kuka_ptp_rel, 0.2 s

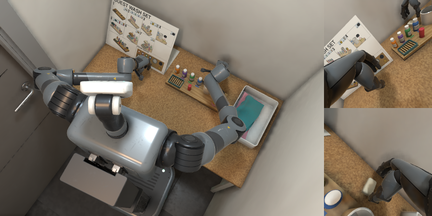R joints 42 36 -66 64 28 -38 56, 684 -200 64, -1 0 -100, 100 3 -1, 69, tips 17 4 124, 27 89 125, 6 89 125, -16 90 121. L joints 18 57 -57 116 11 -54 63, 497 162 129, -1 0 -100, -98 19 1, 36, tips 17 -20 124, 26 -72 125, 6 -73 125, -15 -73 121. Torso joints 815. Base. Camera -107 -219 1408, 33 15 -93, 42 -91 0

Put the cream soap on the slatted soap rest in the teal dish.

R: PTP_REL {A1 -0.26, A2 -0.40, A3 0.10, A4 -0.54, A5 -0.58, A6 0.32, A7 0.48}
R: GRIP(69.0)
L: GRIP(35.5)
